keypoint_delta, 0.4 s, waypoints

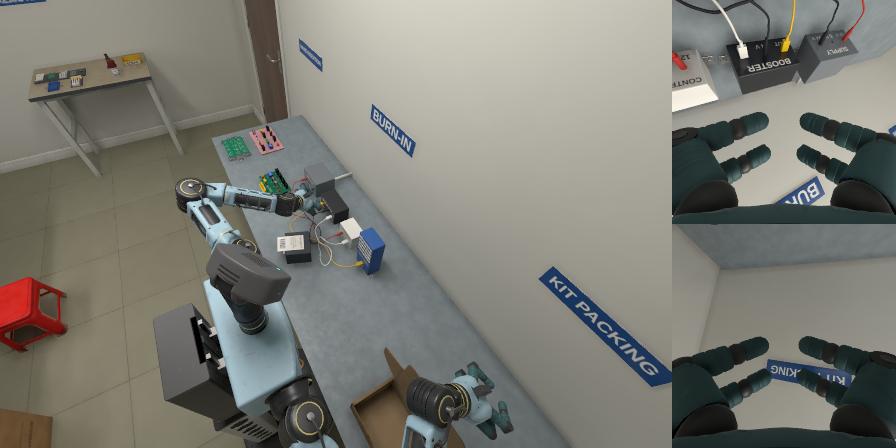R 364 753 114, 81 58 11, -23 14 96, 25, tips 19 -20 109, 19 20 109, -19 20 109, -19 -20 109. L -78 926 885, 41 57 71, -61 -41 68, 26, tips 19 21 109, 19 -21 109, -19 -21 109, -19 20 109. Base. Camera 1146, 2 78 63, 100 -2 0

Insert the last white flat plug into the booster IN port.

done
